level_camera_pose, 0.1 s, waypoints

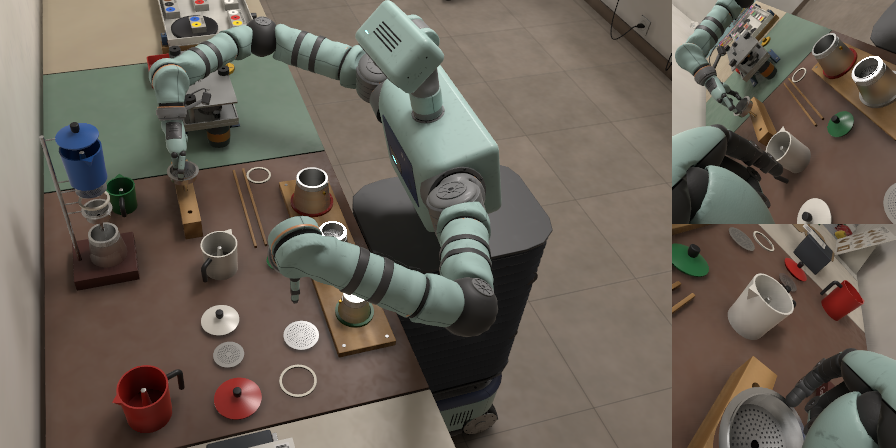R -304 1063 1231, 1 100 0, 11 0 -99, 36, tips 13 7 96, 12 73 98, 5 37 53. L -46 920 794, 0 100 0, 36 0 -93, 52, tips 13 5 104, 12 -84 105, 5 -37 62. Base. Camera 1177, 3 70 71, 100 -4 0
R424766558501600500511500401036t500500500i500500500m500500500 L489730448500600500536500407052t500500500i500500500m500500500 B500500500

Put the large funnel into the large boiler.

R426757558500600500511500401021t500511499i501488498m500499501 L488730448500600500536500407052
